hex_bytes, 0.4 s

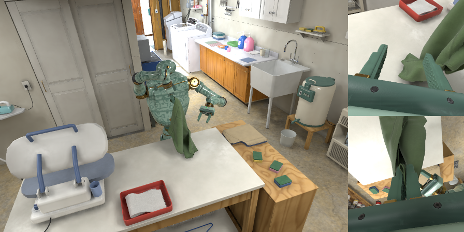R -59 708 1394, 23 97 5, -20 -1 98, 4. L 149 911 1438, -44 40 -80, -88 -1 48, 60. Base. Camera 1162, -4 51 86, 100 8 0

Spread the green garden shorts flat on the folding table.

800800800800800800FFF80080080080080080073A800800800
